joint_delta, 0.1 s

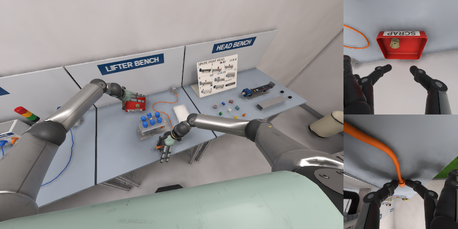R joints 47 33 -83 90 -44 -2 -60, 435 27 17, -7 66 -75, -99 -15 -5, 13, tips 0 -14 145, 23 101 131, 0 17 147, -23 103 129. L joints 61 28 -60 62 -51 -34 -3, 781 204 147, 54 -9 -83, 16 99 0, 40, tips 0 30 145, 23 -102 129, 0 -28 146, -23 -98 134. Torso joints 886. Base. Camera 129 -11 755, 60 -9 -79, -15 -99 0

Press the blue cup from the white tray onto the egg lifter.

R498499499498503496498487t500526484i500497503m500460475r500495505 L500500500500499500500500t500500500i500501501m500501500r500495495 B500500500
